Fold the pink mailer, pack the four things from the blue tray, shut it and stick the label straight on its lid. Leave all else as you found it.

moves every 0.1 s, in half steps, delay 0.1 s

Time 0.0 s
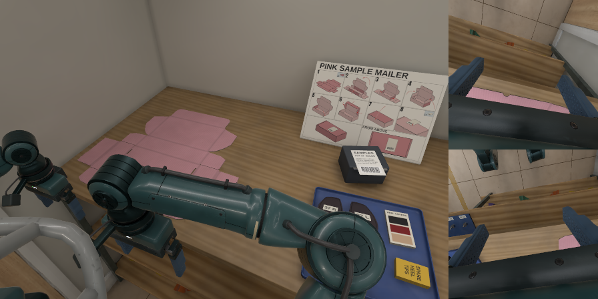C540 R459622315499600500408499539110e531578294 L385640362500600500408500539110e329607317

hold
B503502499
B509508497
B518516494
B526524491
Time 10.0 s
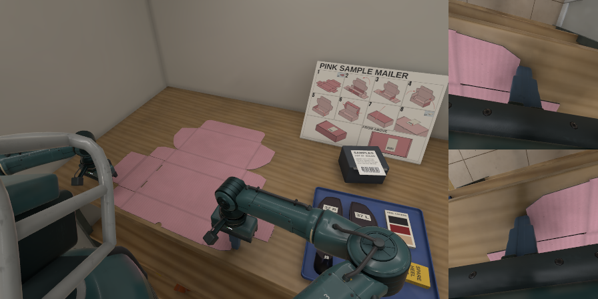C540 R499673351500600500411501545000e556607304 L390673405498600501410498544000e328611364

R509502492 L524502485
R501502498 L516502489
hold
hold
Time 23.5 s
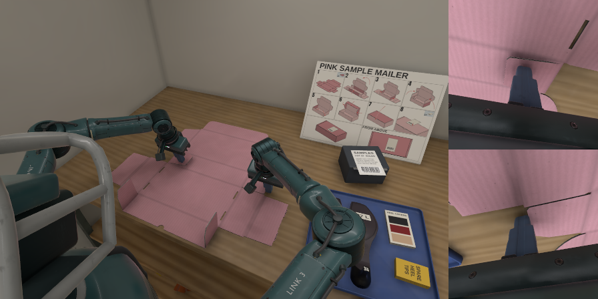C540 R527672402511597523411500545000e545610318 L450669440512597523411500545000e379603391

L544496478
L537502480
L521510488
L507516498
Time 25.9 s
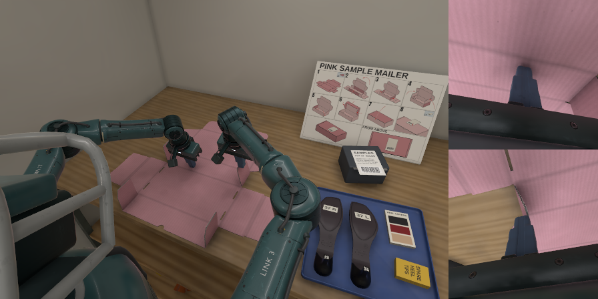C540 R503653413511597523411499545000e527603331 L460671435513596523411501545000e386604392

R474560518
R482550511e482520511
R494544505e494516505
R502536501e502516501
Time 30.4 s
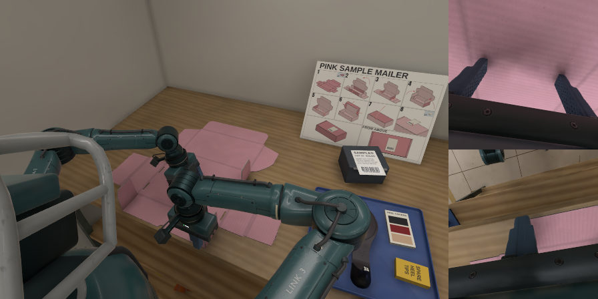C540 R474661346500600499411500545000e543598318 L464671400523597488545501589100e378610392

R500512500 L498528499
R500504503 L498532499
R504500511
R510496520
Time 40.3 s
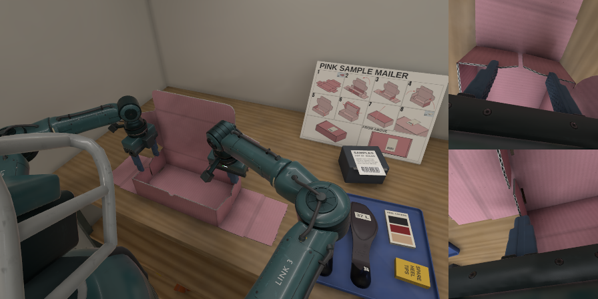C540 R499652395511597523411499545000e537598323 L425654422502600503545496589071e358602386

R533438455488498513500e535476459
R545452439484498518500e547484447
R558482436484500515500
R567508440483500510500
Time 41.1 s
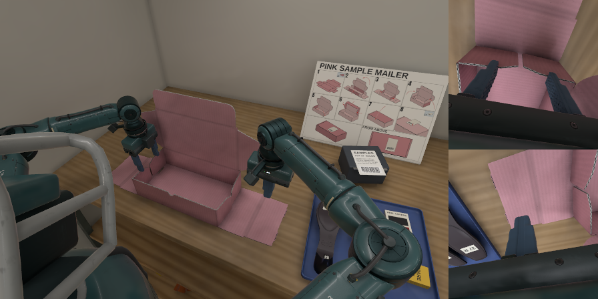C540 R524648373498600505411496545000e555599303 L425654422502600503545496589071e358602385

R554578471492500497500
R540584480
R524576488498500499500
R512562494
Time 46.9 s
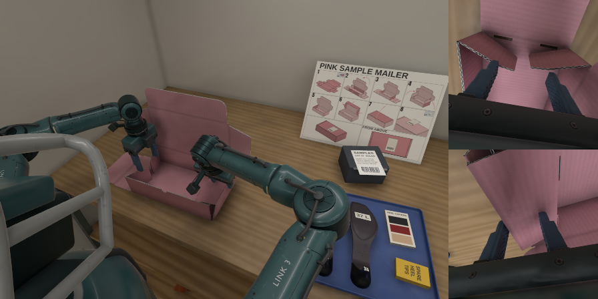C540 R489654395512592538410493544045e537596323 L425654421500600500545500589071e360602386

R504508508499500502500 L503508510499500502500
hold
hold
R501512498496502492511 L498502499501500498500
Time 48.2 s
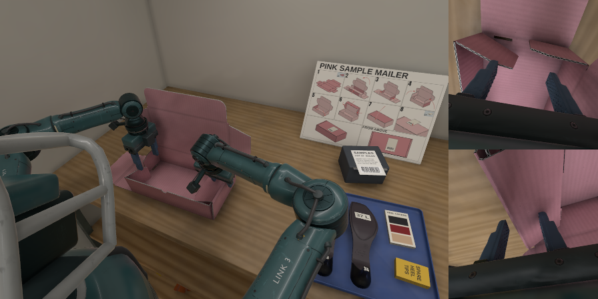C540 R490654396511592538410493544045e537597323 L425653422500600499545501589072e360602386

L470496513504494498500
L473502513503494500500
L481508508503496500500
L489514504
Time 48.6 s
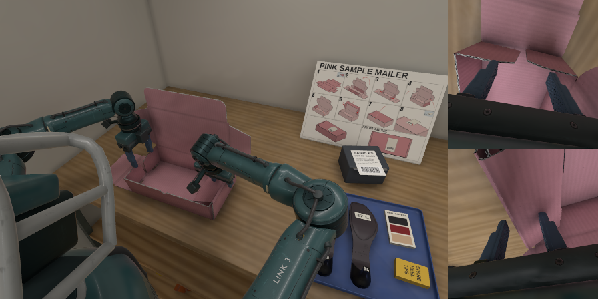C540 R489654396511592538410493544045e537597323 L419652425501600502542498591072e355602384

L496520502
L497526500
L498532499
L497536498
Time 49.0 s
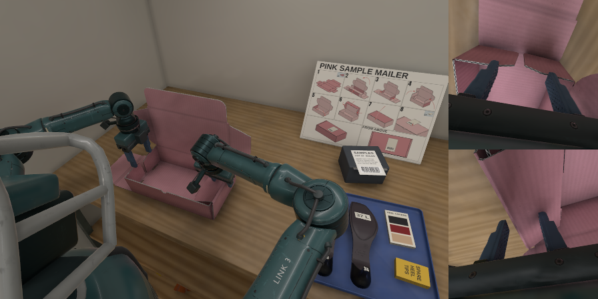C540 R490654396511592538410493544045e537597323 L418653426502600503541497591070e354603384

L497534498500500500500
hold
L495532496
hold
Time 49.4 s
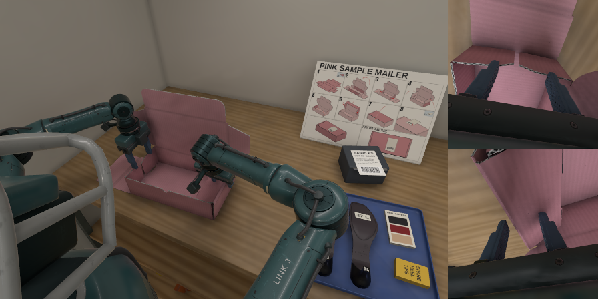C540 R490654396511592538410493544045e537597323 L419654426502600504541496591069e354604384

hold
R499506502499498502490
R496506505501498506500
R494506508502496511506
R490504510502494517518
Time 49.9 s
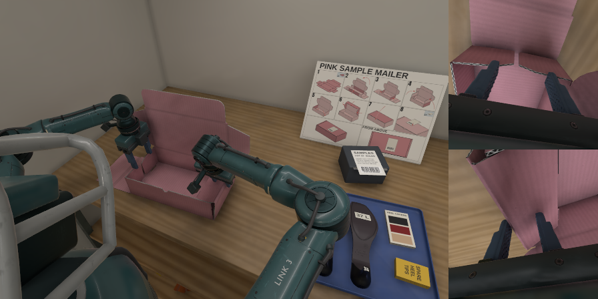C540 R489655396508592539410490543037e537597323 L419654426502600504541496591069e354604384

R489498514506492522500e524514485
R489494514510494527500e526514482
R493490512510498527500e528516479
R496492509509498522500e522518484
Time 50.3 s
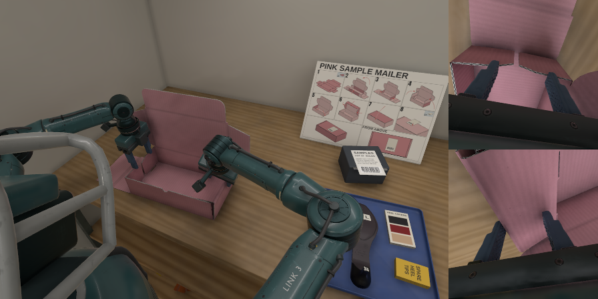C540 R487654399491589544412473538055e542601320 L419654426502600504541495591070e354604384

R497496508506498512500e516516489
R496500505502500504500e505506496
hold
hold
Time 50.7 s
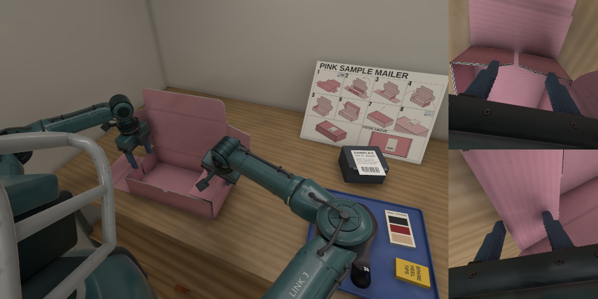C540 R487653399484587547414465536055e545603317 L419654426502600504541495591070e354604384

R498506506496500492500
R497514508492500481500 L495530496
R497524510487500470500 L495528496493500502500
R497532510485500464500 L495526496
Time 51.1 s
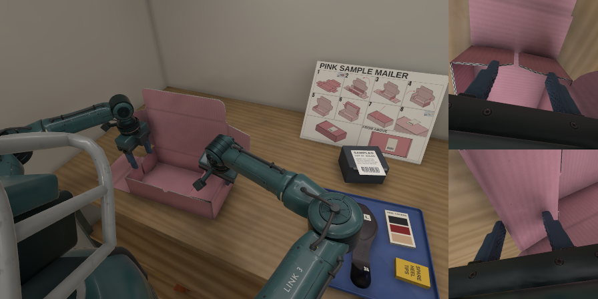C540 R486654400492590543411474537055e542602320 L419654426502600504541496591070e354604384

R500540510486500465500 L495522496492500504500
R504544505489500472486 L495518496489500504500
R509544502492500481500 L496516499
R511542498494500491478 L497514500492500504500
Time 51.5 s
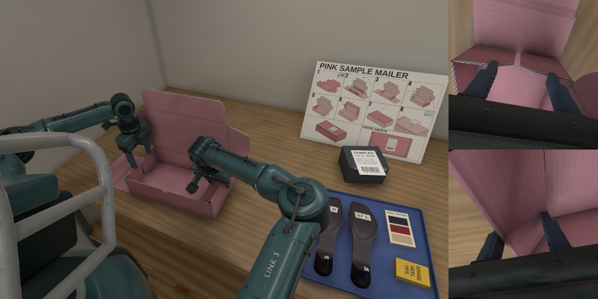C540 R487662401514593534408500539047e531600328 L418654425501600500541500591072e355604385

R508538496e500510503
R508534496500500500481 L498516499496500502500
R510524497500500500500
R507516498500500500490
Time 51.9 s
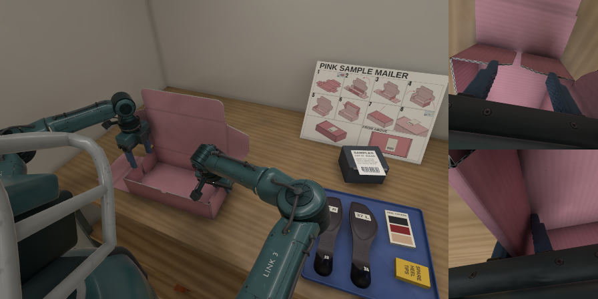C540 R490668400516593533408502539018e531602328 L418653426500600499541501591071e356603385

R506512499500500500492
R506508499500500500486
R506506499498500499500
hold
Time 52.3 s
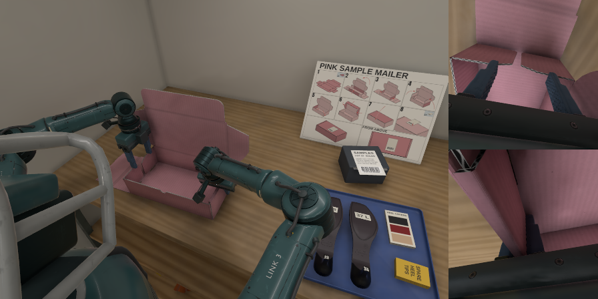C540 R491669400515593534407501538009e533603327 L418653426500600498541501591072e356603385

hold
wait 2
R506512499498502496507
R503516500
R503520500
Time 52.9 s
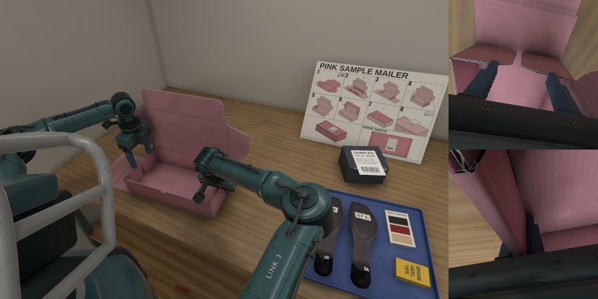C540 R491669400515593534408501538009e533603327 L418653426500600498541501591072e356603385

R503522500
R503528500
R503536500
R503540500
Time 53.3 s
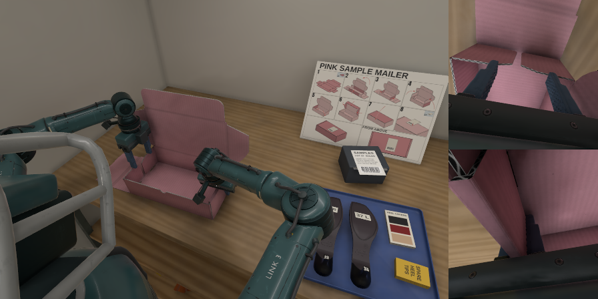C540 R491670400515593534408501538010e533604328 L418653426500600499541501591072e356603385

R502544501498500496510
R500546503498500496508
R496546505501500496513
R494544508
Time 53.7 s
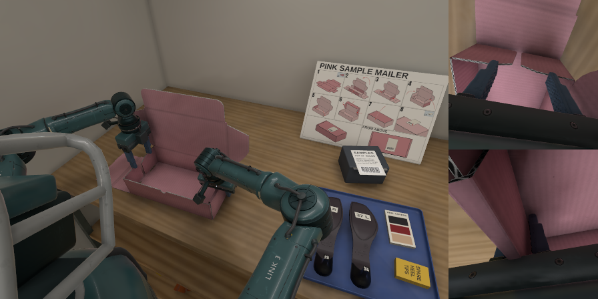C540 R491671399514594532408501538018e533605328 L418653426500600499541501591072e356603385

R492544507
hold
R492544507502502494500
hold
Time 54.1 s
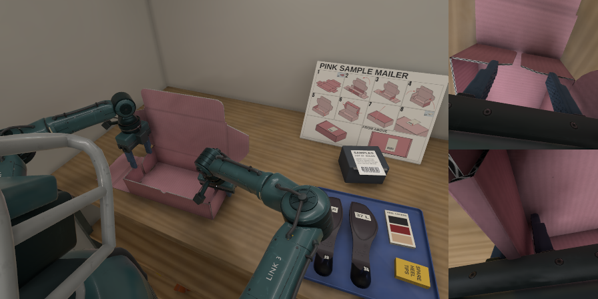C540 R490671399513594532407500537024e533605328 L418653425500600499541501591071e356604385

R494542508
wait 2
R495538506 L497504500
R498532506503504492488 L497490500e501488498
R502524504 L500468503e504482498
R507514500 L502450504e507476498
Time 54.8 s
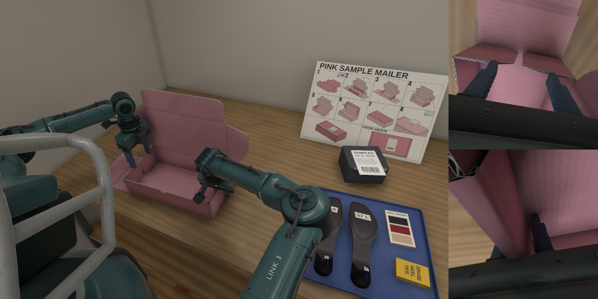C540 R490671400513594532407500537024e533605328 L418653425499600498541502591072e356603385

R507510500502504494500 L500456503
R507506500504502495488 L500470503
L502486501
hold
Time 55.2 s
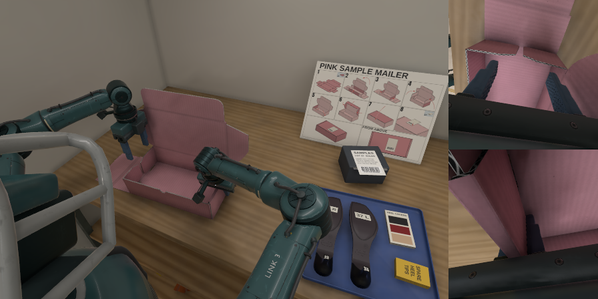C540 R490671400514594532407501538010e533605328 L418644425500600497541503591072e357599384

R504506501 L500500500
R506506499
R511506496504502495500 L496502505500490500500
R518506489504504495500e508490493 L492502507500480500486
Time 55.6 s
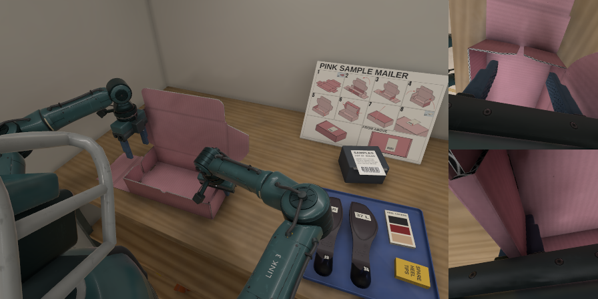C540 R491671399514594532408501539009e533605328 L418643426499600497540503592072e357599384

R528506479504504495500 L484500511500464500500
R534506471501504496500 L478500516497450500475
R539506467501506496500 L474500518497442500500
R538506469502506494500 L473500520498440499464
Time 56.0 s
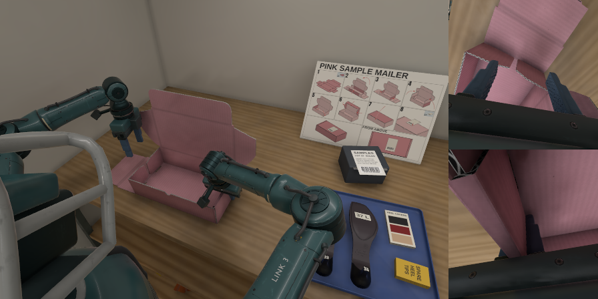C540 R495671395515594532409501542009e537603324 L415643428500600497516503599072e356599384

R532506474502504494500 L472500521500438500500e489496494
R523506482501502496500 L473500520499438502460
L474500521497438500465
L473500523498438499463
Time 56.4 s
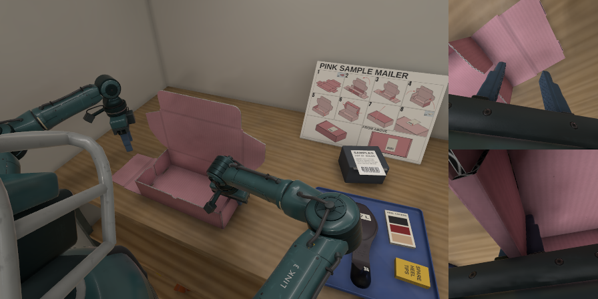C540 R501671390517594531411501545009e542602320 L408642432502600496465505594046e354599383

L472500521500438500500
L473498520500440500467
L476498519498442499500e494494495
L477500518497446500500
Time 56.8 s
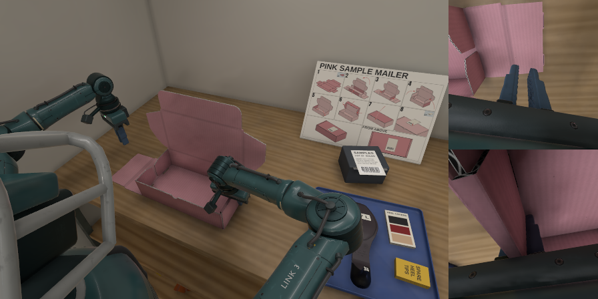C540 R501671390517594531411501545009e543602320 L402642437505600497427506568010e352600382

L482500514499458502500
L487500510500472500500
L494500505500486500500
hold
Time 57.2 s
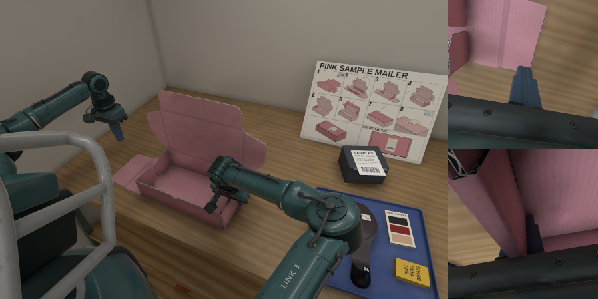C540 R501671390517594531411501545009e543602320 L398642440506600498411506545000e351599382

hold
hold
hold
R504508498 L492516501502502501500
R504512498502502497500 L483532502502502504500
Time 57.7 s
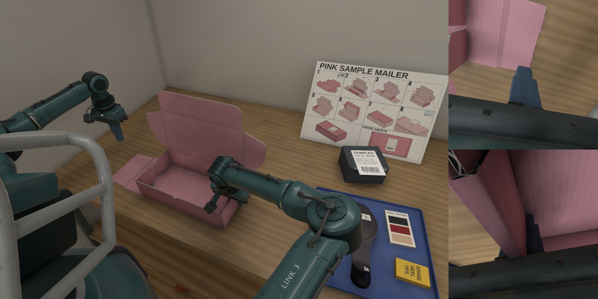C540 R501671390517594531411501545009e543602320 L398642440506600498411506545000e351599382

R503518500 L472558504502500507500
R503522500 L465578507504502508500
R503526500502502494500 L465590507502502507500
R503528500 L473590510e488524496
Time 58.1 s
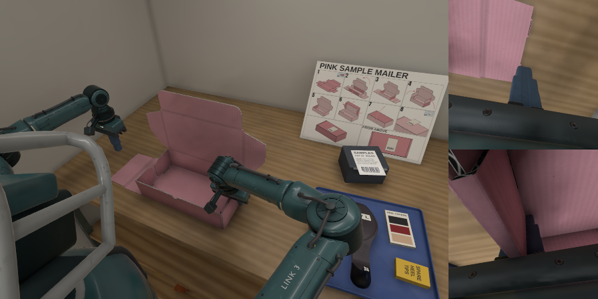C540 R501671390517594531411501545009e543603320 L392655440501600500411501546000e348603381

R503530500 L484578508502500501500
L490560507
L495542504
L500526503
